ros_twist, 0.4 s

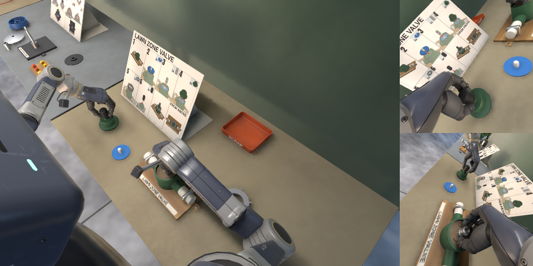R 406 106 95, 0 0 -100, 63 78 0, 29, tips 15 25 124, 21 69 125, 4 69 125, -12 69 122, -27 72 109. L 546 469 68, 0 1 -100, -65 76 0, 23, tips 15 -26 124, 23 -65 125, 5 -64 125, -11 -42 56, -22 -42 51. Base. Camera 57 -209 831, 56 28 -78, 41 -91 -4

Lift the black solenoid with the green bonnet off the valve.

right_twist: {linear: {x: 0.000, y: 0.000, z: 0.000}, angular: {x: 0.00, y: 0.00, z: 0.00}}
right_gripper: {position: 0.020}
right_thumb: {thumb_x: -0.001, thumb_y: 0.010, thumb_z: 0.000}
right_index: {index_x: 0.000, index_y: -0.014, index_z: 0.000}
right_middle: {middle_x: 0.000, middle_y: -0.014, middle_z: 0.000}
right_ring: {ring_x: 0.000, ring_y: -0.018, ring_z: 0.000}
right_little: {little_x: 0.000, little_y: -0.017, little_z: 0.000}
left_twist: {linear: {x: 0.002, y: 0.000, z: 0.017}, angular: {x: 0.00, y: 0.00, z: 0.00}}
left_gripper: {position: 0.030}
left_thumb: {thumb_x: -0.001, thumb_y: 0.013, thumb_z: 0.002}
left_index: {index_x: 0.001, index_y: -0.014, index_z: 0.001}
left_middle: {middle_x: 0.000, middle_y: -0.012, middle_z: 0.002}
left_ring: {ring_x: 0.000, ring_y: 0.000, ring_z: 0.000}
left_little: {little_x: 0.000, little_y: 0.000, little_z: 0.000}
cmd_vel: {linear: {x: 0.000, y: 0.000}, angular: {z: 0.000}}
